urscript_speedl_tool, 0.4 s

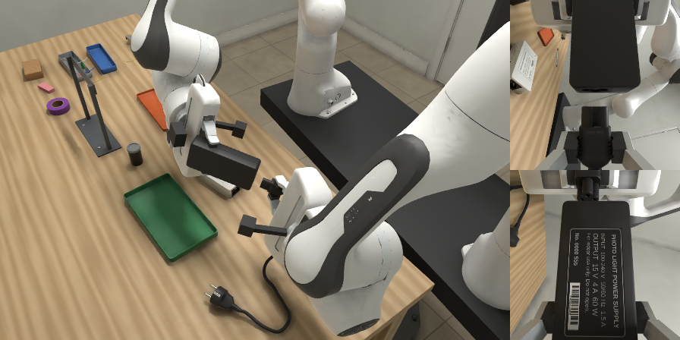R -84 578 603, 39 7 -92, 26 -96 4, 57. L 45 619 552, -40 -7 91, 26 -96 4, 25. Camera 795, 0 72 70, 100 -1 0

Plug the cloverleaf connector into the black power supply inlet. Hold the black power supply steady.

speedl(in_tool([0.001, 0.000, 0.001, 0.00, 0.01, -0.01]), a=5) # right
rq_move(105) # right
speedl(in_tool([0.003, -0.002, 0.005, 0.00, 0.00, 0.00]), a=5) # left
rq_move(255) # left
